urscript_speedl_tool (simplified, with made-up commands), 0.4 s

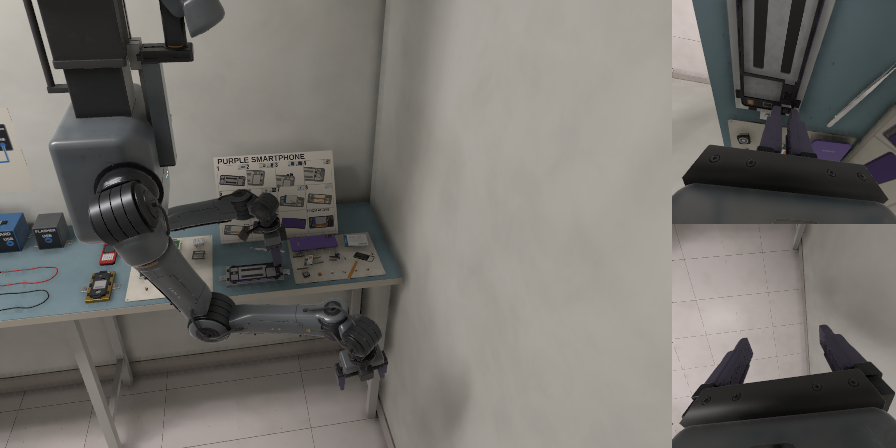R 96 1050 860, 6 97 25, 96 -13 26, 94. L -158 1068 1351, 15 99 4, -20 -1 98, 12. Base. Camera 1106, 2 56 83, 100 -3 0

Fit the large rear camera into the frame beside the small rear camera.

right: speedl(in_tool([0.000, 0.000, 0.000, 0.00, 0.00, 0.00]), a=5)
right: rq_move(0)
left: speedl(in_tool([0.001, 0.002, 0.004, 0.00, 0.00, 0.00]), a=5)
left: rq_move(229)
set_base([0.000, 0.000, 0.000])
